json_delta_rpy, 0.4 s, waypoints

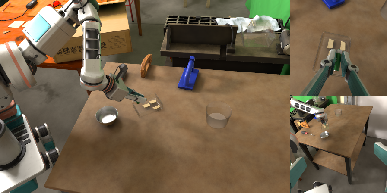R 389 -96 1274, 23 86 -46, 97 -24 5, 144. L 428 661 921, 11 66 -75, 99 -16 0, 13. Camera 1114 321 1712, -62 33 -71, 54 84 -8

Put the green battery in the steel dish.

{"right": {"position": {"x": -0.2, "y": -0.1, "z": 0.2}}, "left": {"position": {"x": -30.4, "y": -96.0, "z": 24.6}, "rotation": {"roll": 5.2, "pitch": -0.6, "yaw": 10.4}, "grip": 0.00}}
